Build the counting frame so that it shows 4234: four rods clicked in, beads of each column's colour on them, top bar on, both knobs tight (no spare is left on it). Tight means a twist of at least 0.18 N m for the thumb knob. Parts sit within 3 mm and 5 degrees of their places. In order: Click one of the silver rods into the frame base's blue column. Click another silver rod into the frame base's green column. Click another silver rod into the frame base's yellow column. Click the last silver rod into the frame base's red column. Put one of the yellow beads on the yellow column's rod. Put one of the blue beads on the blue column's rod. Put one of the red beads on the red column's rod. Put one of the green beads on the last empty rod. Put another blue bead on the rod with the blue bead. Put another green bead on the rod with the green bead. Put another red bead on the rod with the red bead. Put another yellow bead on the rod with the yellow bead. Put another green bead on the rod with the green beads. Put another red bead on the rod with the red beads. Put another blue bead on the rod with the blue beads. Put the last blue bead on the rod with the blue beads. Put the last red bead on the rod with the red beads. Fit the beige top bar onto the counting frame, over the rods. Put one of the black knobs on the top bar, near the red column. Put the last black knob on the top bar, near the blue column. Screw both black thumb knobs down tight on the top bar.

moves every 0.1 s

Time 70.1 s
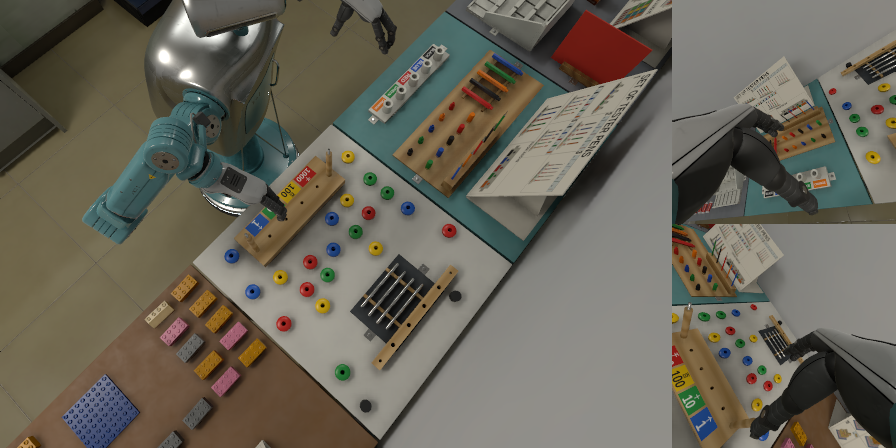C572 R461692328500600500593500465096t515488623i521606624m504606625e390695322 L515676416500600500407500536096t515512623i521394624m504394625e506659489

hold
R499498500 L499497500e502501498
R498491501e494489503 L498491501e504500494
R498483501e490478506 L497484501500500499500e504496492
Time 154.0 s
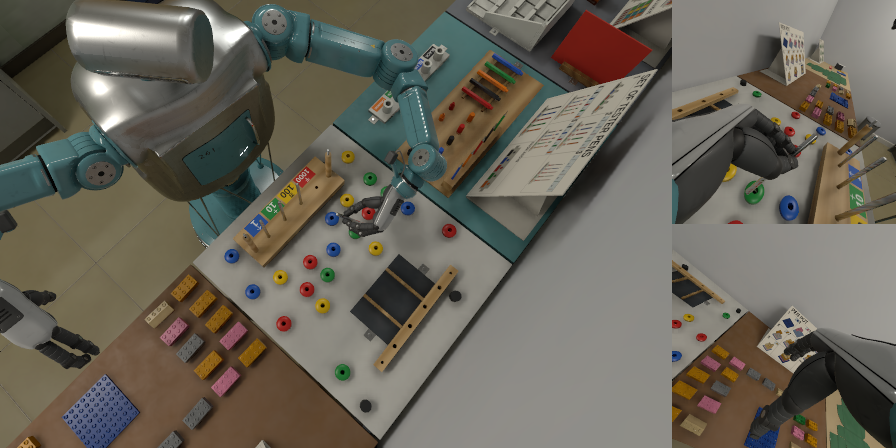C572 R397662266500600500567500426096t515488623i521606624m504606625e324654307 L509728333414550508501484599003t515463624i522445625m504444625e539707423

L486494523500512516500e498509504
L485494524500511516500e497510505
L485495524499511516500
L485494525499511516500
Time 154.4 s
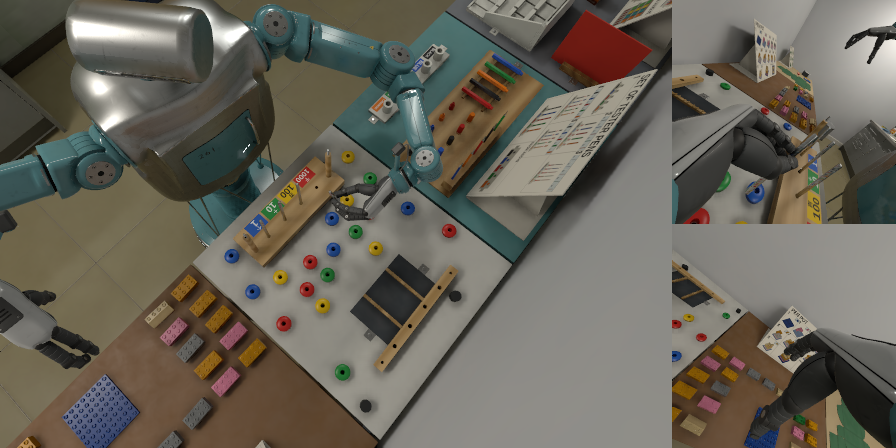C572 R396662266500600500567500426096t515488623i521606624m504606625e324654307 L503724344407529523520488597003t515463624i522445625m504444625e537712426

L484494525500512516500
L483494526500512516500e494518507
L482495526499511515500e491523508
L484501524499509512500t503487496m500505498e489524509
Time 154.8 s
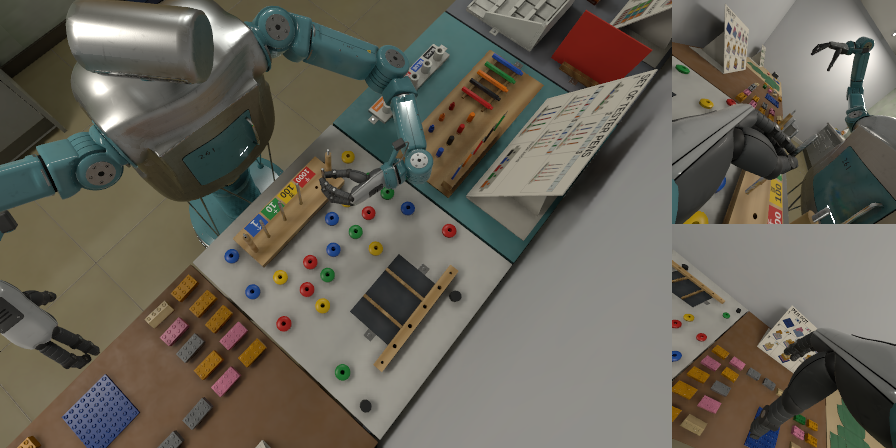C572 R397663266500600500567500426096t515488623i521606624m504606625e324654307 L496721355408508538538496592003t515463624i522445625m504444625e535719429

L486508520500506509500
L489512513500504506500
L494512507
L497508502
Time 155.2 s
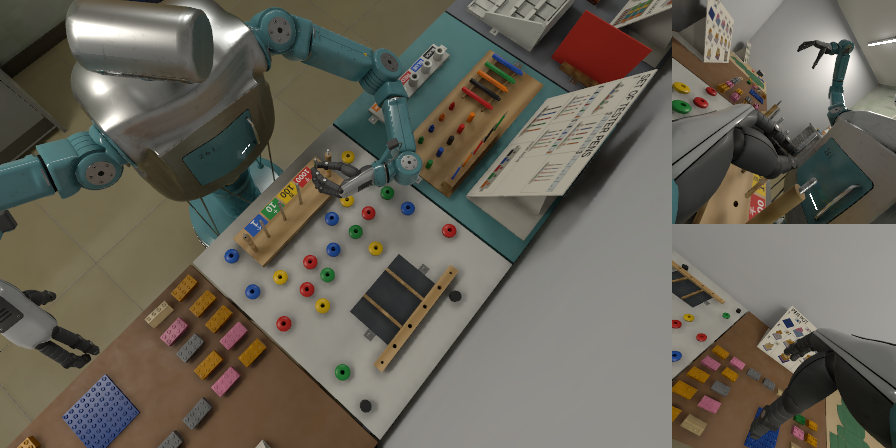C572 R397662266500600500567500426096t515488623i521606624m504606625e324654307 L491725362410500544544500590003t516463624i522445625m504445625e532725432

hold
L500501500
hold
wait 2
L500503500499500499500
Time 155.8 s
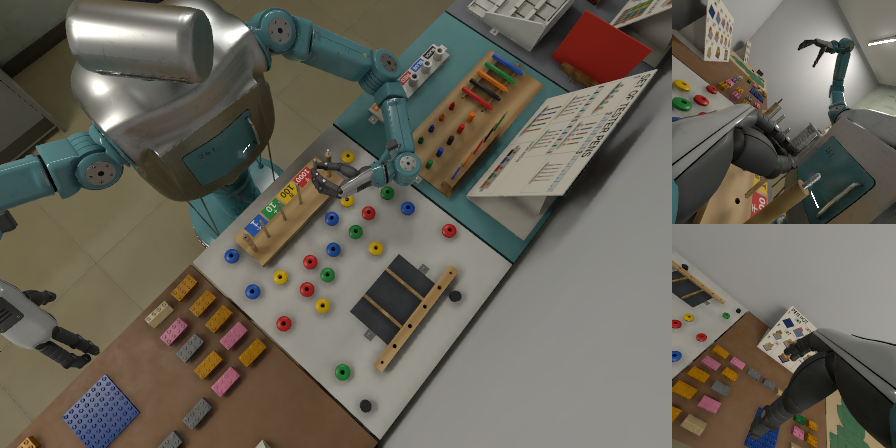C572 R397662266500600500567500426096t515488623i521606624m504606625e324654307 L491726362410500544544500590003t516463624i522445625m504445625e532725432

L500507499
L499508499499500499500
L499507500499500499500
L500504500
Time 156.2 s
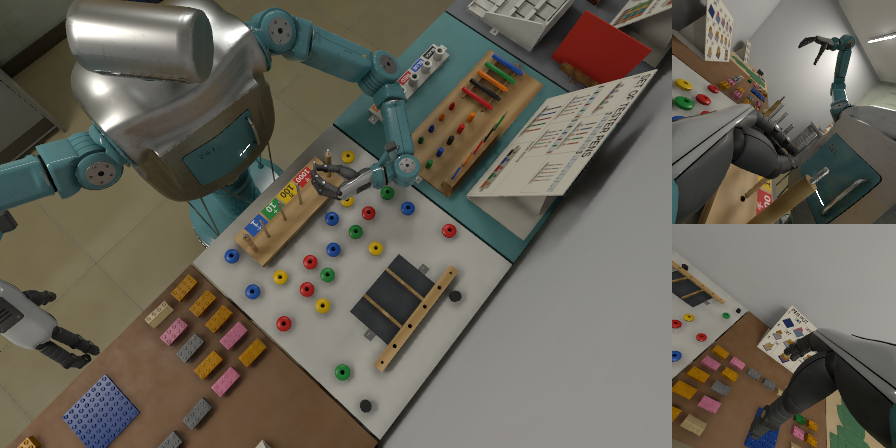C572 R397662266500600500567500426096t515488623i521606624m504606625e324654307 L491729362410502544544501590003t516463624i522445625m504445625e531726432

hold
hold
hold
L500501500
hold
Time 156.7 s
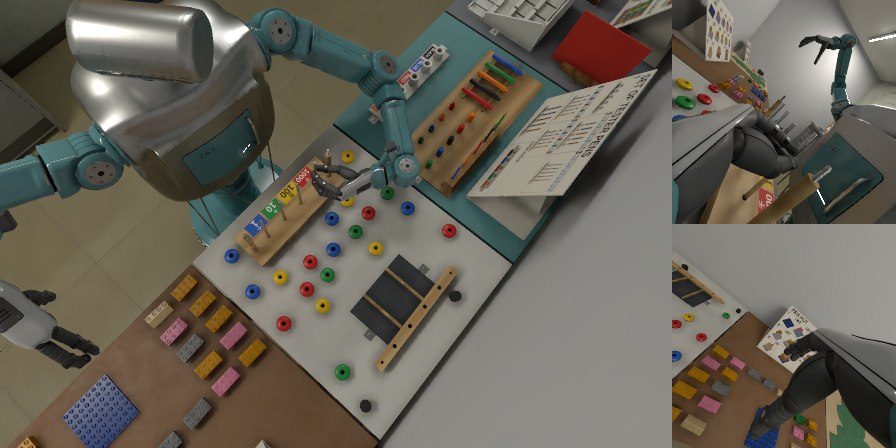C572 R397662266500600500567500426096t515488623i521606624m504606625e324654307 L491729362410502544544501590003t516463624i522445625m504445625e531726432

L500502499
L500502499
L500502500
L500502501t501486495m501503498
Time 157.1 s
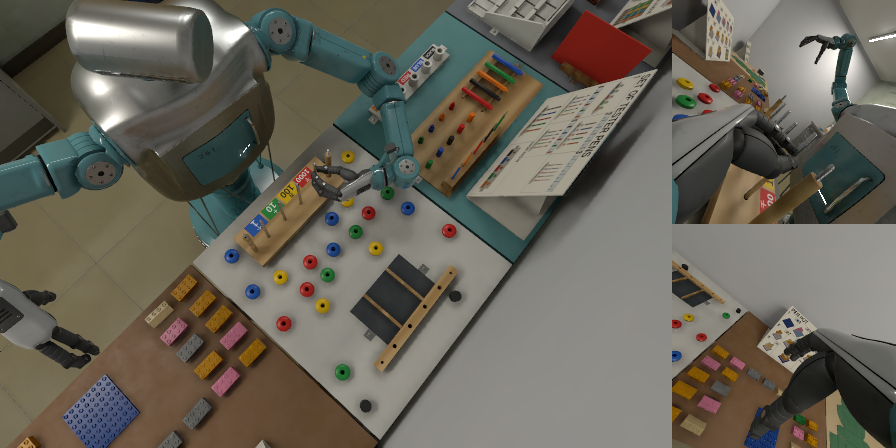C572 R397662266500600500567500426096t515488623i521606624m504606625e324654307 L491730361410502544544501590003t516463624i522445625m504445625e531727431

L500502500
L500502500
hold
L500501500
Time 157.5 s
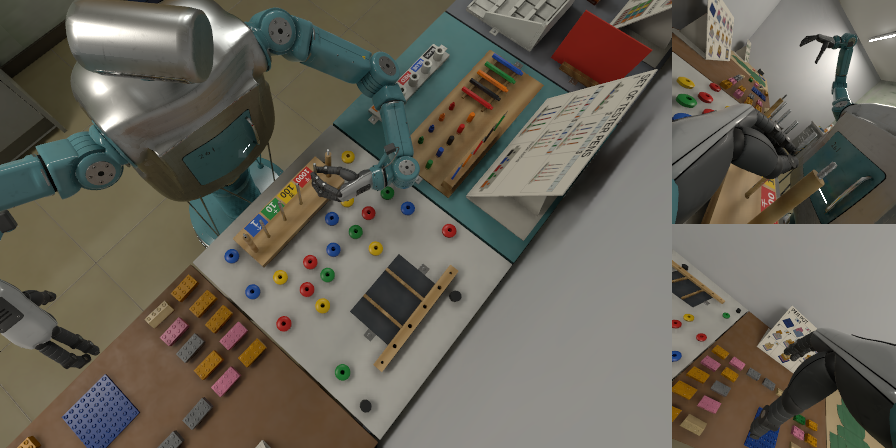C572 R397662266500600500567500426096t515488623i521606624m504606625e324654307 L491731361410502544544501590003t516463624i522445625m505444624e531727431

hold
hold
L500503500t501484494i499510497m500504498
L500506500t503475489i498515494m500507497
L500508500t503473487i498518492m500508496
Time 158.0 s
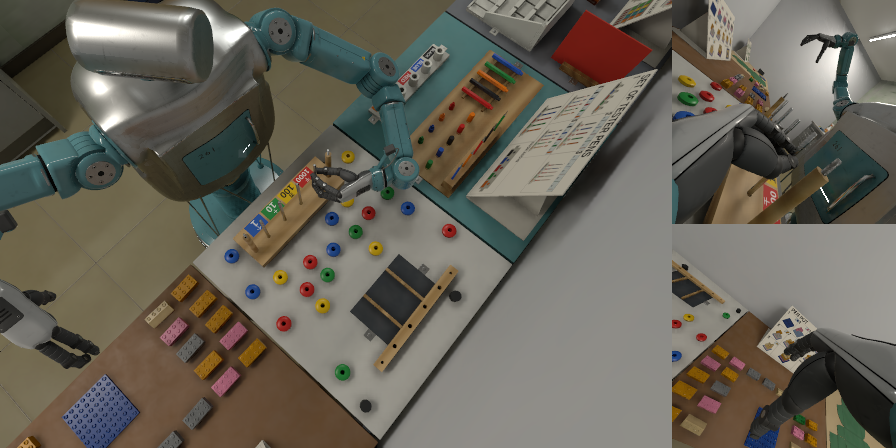C572 R397662266500600500567500426096t515488623i521606624m504606625e324654307 L491732361410502544544501590002t516462624i521445626m505444624e530728431

L500509500t503472487m500509496
L500511500
L500513500
L500510500i494518492
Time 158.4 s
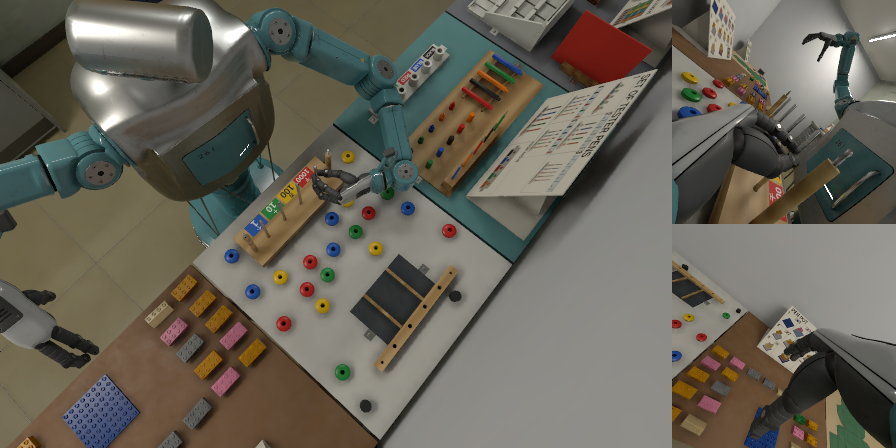C572 R396662266500600500567500426096t515488623i521606624m504606625e324654307 L491736361410502544544501590002t520462624i526446626m505446624e529729431

hold
hold
hold
L500503499t497475489i501516493m500506497
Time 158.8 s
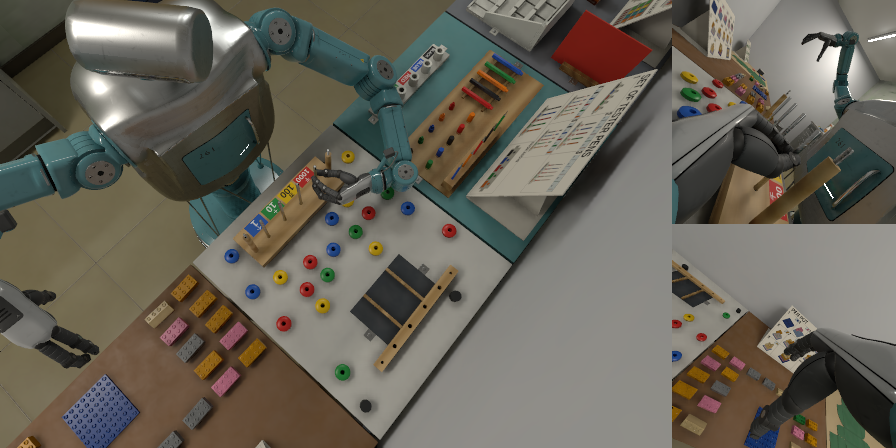C572 R396662266500600500567500426096t515488623i521606624m504606625e324654307 L491736362410502544544502590002t520462624i518446625m505445624e529729431

L500501499t495482493i502511496m500504499
L500500500t494486495i503508497m500502499
Lt494489496i503507498
L500499500t494491497i501505498m500501499
